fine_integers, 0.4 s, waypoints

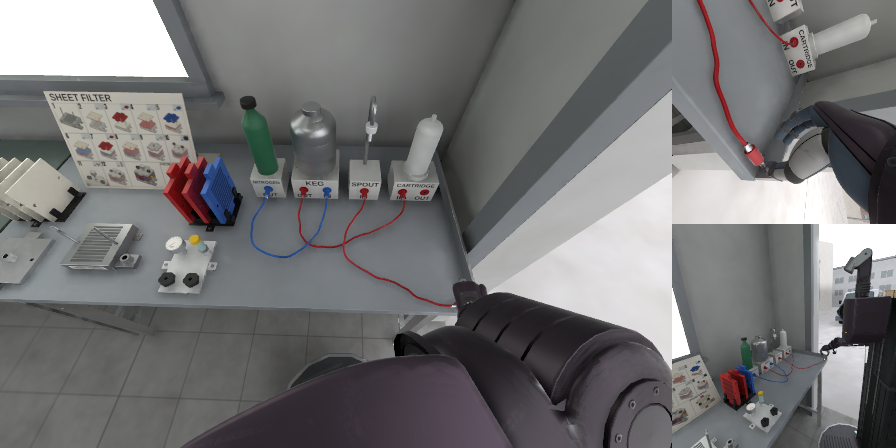R 164 -383 880, -7 -46 -88, 93 -35 11, 31, tips 13 17 104, 20 61 106, 6 61 105, -8 33 55, -18 33 50. Base. Head -22 56. Camera 114 -29 1484, 52 -21 -83, -38 -93 0
16408,-38268,87983,22830,15299,-4603,3076,1256,1749,10432,2030,6096,10551,555,6074,10507,-800,3344,5504,-1822,3251,4988,0,0,0,-3862,9818

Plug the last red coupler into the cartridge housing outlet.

16662,-38469,83235,22832,15296,-4607,3080,1232,1700,10441,1928,6089,10550,558,6069,10510,-805,3375,5435,-1810,3252,4994,-3,2,-2,-3869,9819
